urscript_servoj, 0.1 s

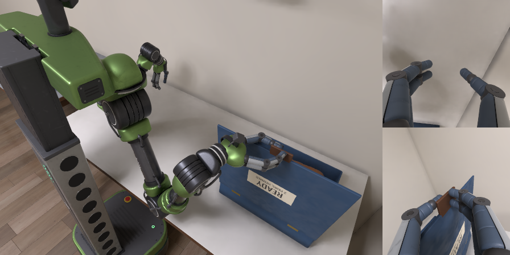R joints 95 20 141 90 -80 79, 257 -652 474, 67 -74 3, -72 -66 -22, 9, tips 0 -13 145, 12 13 147, -12 13 147. L joints -9 20 125 -16 -106 -166, 538 178 173, 1 0 -100, 97 25 1, 53, tips 0 36 145, 12 -34 146, -12 -35 146. Torso joints 539. Base. Camera -229 -797 965, 53 51 -67, 70 -71 2
servoj([1.6529, 0.3523, 2.4566, 1.5641, -1.3953, 1.3866]) # right
rq_move(237) # right
set_thumb([0.000, -0.013, 0.145]) # right
set_index([0.012, 0.013, 0.147]) # right
set_middle([-0.012, 0.013, 0.147]) # right
servoj([-0.1558, 0.3425, 2.1768, -0.2729, -1.8467, -2.8989]) # left
rq_move(148) # left
set_thumb([0.000, 0.036, 0.145]) # left
set_index([0.012, -0.034, 0.146]) # left
set_middle([-0.012, -0.035, 0.146]) # left
set_torso([0.539])
set_base([0.000, 0.000, 0.0000])

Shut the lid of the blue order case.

servoj([1.5630, 0.4052, 2.4685, 1.4588, -1.4435, 1.4314]) # right
rq_move(255) # right
set_thumb([0.000, -0.009, 0.144]) # right
set_index([0.012, 0.008, 0.146]) # right
set_middle([-0.012, 0.009, 0.146]) # right
servoj([-0.1570, 0.3419, 2.1768, -0.2737, -1.8465, -2.8982]) # left
set_index([0.012, -0.035, 0.146]) # left
set_base([0.000, 0.000, 0.0002])
